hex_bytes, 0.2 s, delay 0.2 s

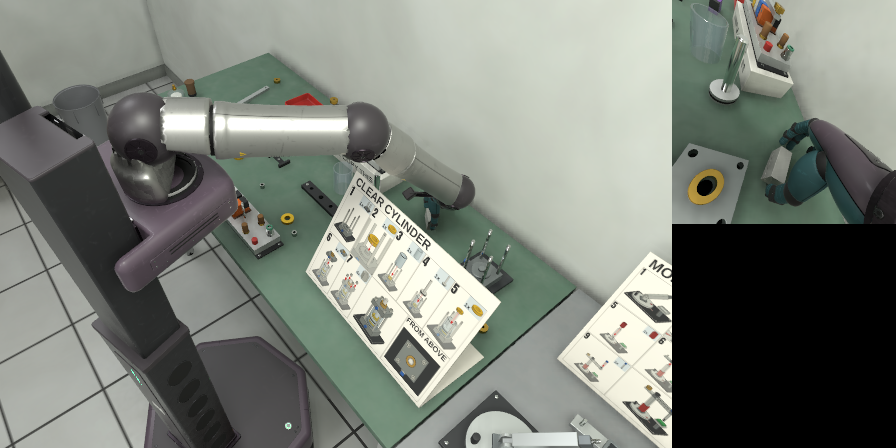R 255 977 893, 0 100 2, 2 -2 100, 61, tips 15 8 125, 24 84 126, 7 83 126, -10 41 66, -21 39 60. Base. Camera 1009, 0 75 66, 100 0 0

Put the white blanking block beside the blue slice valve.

80080080080080080083D80081F8008007D58008007CA801800800800800800800800800800
